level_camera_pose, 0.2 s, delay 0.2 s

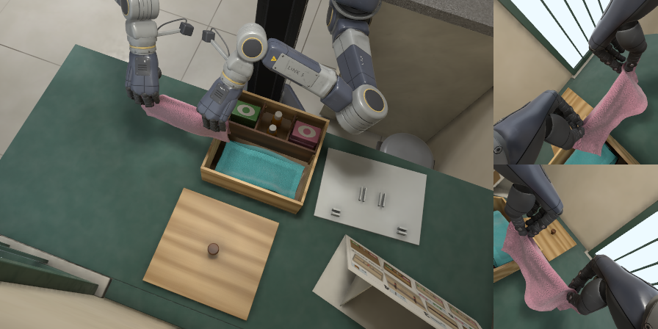R -177 889 513, -1 100 -2, 0 -2 -100, 1, tips 15 31 124, 20 47 124, 6 47 125, -13 47 122, -28 49 109. L -30 888 460, -1 100 -2, 64 2 77, 0, tips 15 -32 124, 20 -46 124, 4 -46 125, -13 -47 122, -28 -49 110. Base. Camera 1130, 6 93 36, 100 -7 0
R456722378499600498500498400001t500500500i500500500m500500500r500500500l500500500 L492722365499600498564502577000t500500500i500500500m500500500r500500500l500500500 B500500500

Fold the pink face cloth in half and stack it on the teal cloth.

R472721370499600497501497400000t503524492i500486494m500493496r500501500 L509720357499600497564503577000t502476491i500513494m501506496l500499500
